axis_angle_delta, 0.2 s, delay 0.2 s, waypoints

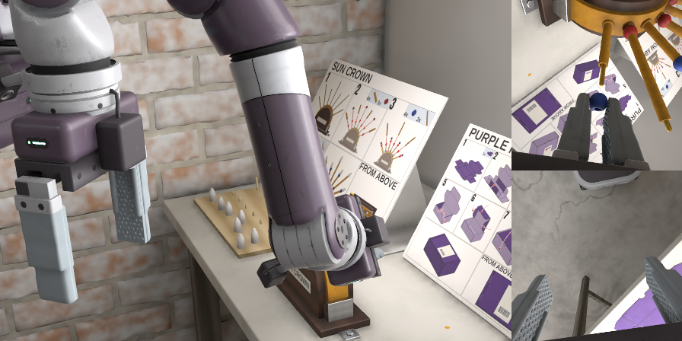R 334 -106 1074, 0 0 -100, 0 100 0, 94. L 459 275 921, 5 89 -46, -39 44 81, 17. Base. Camera 653 -516 1317, -37 86 -34, 92 38 -5

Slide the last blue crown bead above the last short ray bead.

right position: 0.1 0.0 0.0
left position: 0.0 0.0 0.0; rotation: -0.38 -0.92 0.05 0.2; gripper: 1.3
base: 0.0 0.0 -0.1
